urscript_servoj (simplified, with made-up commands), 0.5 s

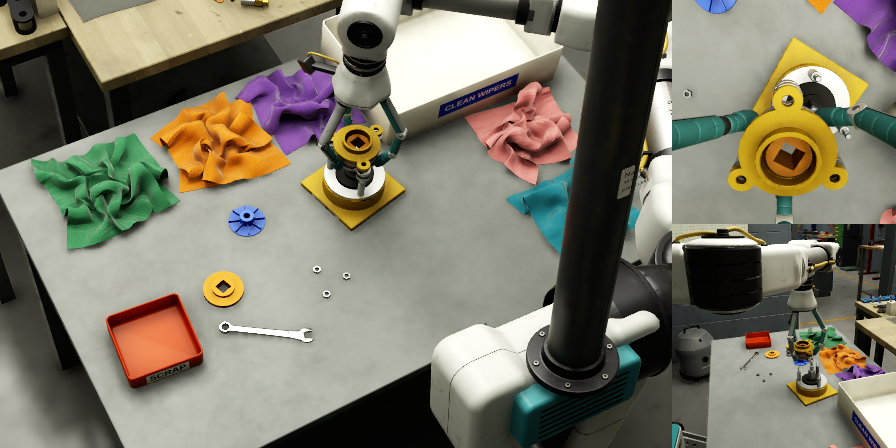R joints 101 33 -92 85 -91 87 -54, 617 -85 133, 0 0 -100, 28 -96 0, 55, tips 0 -30 198, 29 18 199, -32 19 200. Torso joints 195. Base. Camera -283 482 1468, 49 -30 -82, -45 -89 6
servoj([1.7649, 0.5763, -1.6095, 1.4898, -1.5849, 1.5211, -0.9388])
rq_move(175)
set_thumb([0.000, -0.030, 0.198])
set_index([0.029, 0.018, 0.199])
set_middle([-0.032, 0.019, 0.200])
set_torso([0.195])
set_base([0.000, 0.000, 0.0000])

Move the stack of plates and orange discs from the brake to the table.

servoj([1.7636, 0.5159, -1.6055, 1.7008, -1.5942, 1.5315, -0.6675])
rq_move(196)
set_thumb([0.000, -0.006, 0.191])
set_index([-0.010, 0.000, 0.185])
set_middle([0.007, -0.002, 0.185])
